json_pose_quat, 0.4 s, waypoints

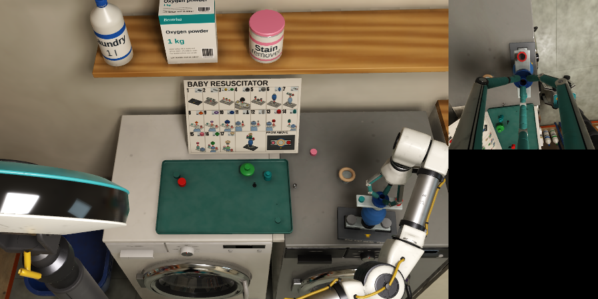R 487 -670 231, 0 0 -100, -80 60 0, 16, tips 0 -14 198, 11 8 199, -14 7 198. Base. Camera -194 -260 1564, 54 5 -84, 4 -100 -4
{"arm": {"position": [0.487, -0.670, 0.231], "rotation": [0.001, -0.449, 0.894, 0.001], "gripper": 0.016, "thumb": [0.000, -0.014, 0.198], "index": [0.011, 0.008, 0.199], "middle": [-0.014, 0.007, 0.198]}, "base": [0.000, 0.000, 0.000]}

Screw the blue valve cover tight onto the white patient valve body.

{"arm": {"position": [0.485, -0.670, 0.231], "rotation": [-0.001, 0.073, 0.997, 0.003], "gripper": 0.003, "thumb": [-0.001, -0.002, 0.194], "index": [-0.005, 0.001, 0.193], "middle": [0.004, -0.004, 0.190]}, "base": [0.000, 0.001, 0.000]}
